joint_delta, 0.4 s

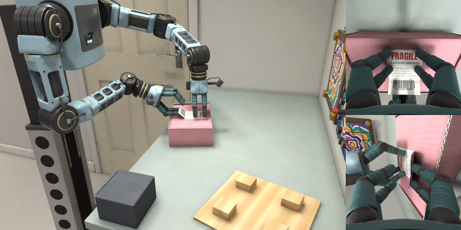R joints -5 4 -60 106 -58 -67 -115, 411 42 112, 90 4 -44, -44 -2 -90, 28, tips 18 -22 131, 19 22 131, -19 22 131, -19 -22 131. L joints 76 18 -98 79 -102 76 -24, 491 45 90, 1 0 -100, 5 -100 0, 42, tips 19 29 131, 19 -29 131, -19 -29 132, -19 30 131. Torso joints 792. Base. Camera 526 -957 517, -13 91 -40, 99 12 -5

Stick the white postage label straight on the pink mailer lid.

R475513481523476486509500t500500500i500500500m500500500r500500500 L496499499493502497494497t499499501i500502501m500500499r500499500 B500500500
